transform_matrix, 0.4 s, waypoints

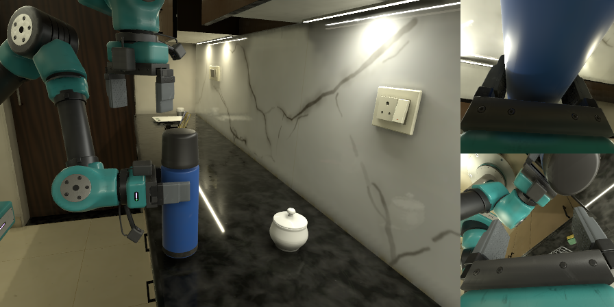R 560 -196 332, 1 -1 -100, 79 -62 1, 94. L 633 -198 169, 100 -1 0, 1 100 1, 72. Camera 568 -767 409, 27 92 -29, 96 -27 4
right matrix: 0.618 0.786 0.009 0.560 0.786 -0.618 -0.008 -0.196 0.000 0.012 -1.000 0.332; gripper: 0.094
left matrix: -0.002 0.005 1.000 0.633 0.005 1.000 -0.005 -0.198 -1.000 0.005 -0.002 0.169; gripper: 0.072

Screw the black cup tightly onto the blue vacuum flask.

right matrix: 0.618 0.786 0.005 0.550 0.786 -0.618 -0.007 -0.205 -0.002 0.008 -1.000 0.350
left matrix: 0.003 -0.037 0.999 0.705 -0.001 0.999 0.037 -0.160 -1.000 -0.001 0.003 0.170; gripper: 0.062
